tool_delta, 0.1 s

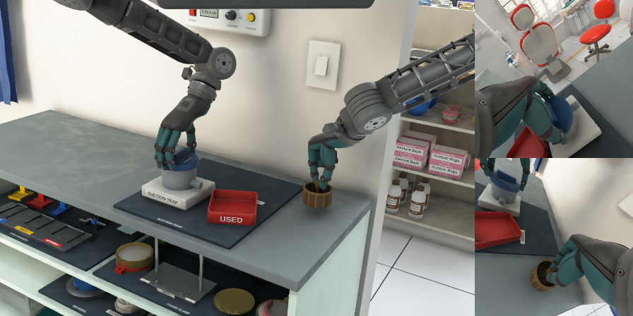R 198 484 1072, 0 100 1, -43 -1 90, 2, tips 15 35 124, 16 58 125, 6 45 63, -10 43 56. L -115 460 1121, -1 100 0, 60 1 80, 78, tips 14 -1 124, 21 -93 126, 4 -95 125, -13 -91 121. Base. Camera 1422, 2 38 93, 100 -4 0

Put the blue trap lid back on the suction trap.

R500500500500500500498t502511497i502488496m500500501r500499501 L500500500500500495505t500504500i500496500m500496500r500496500 B500500500
